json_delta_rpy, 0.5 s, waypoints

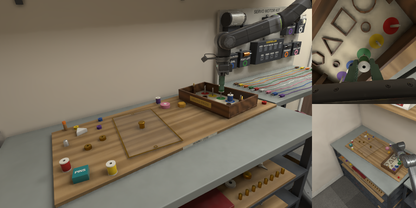R 753 120 87, 0 0 -100, 13 -99 0, 26. Base. Camera 753 1058 381, 34 -86 -38, -94 -33 -9

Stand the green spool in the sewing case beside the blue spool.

{"arm": {"position": {"x": 0.3, "y": 0.0, "z": -36.5}, "grip": 0.20}}
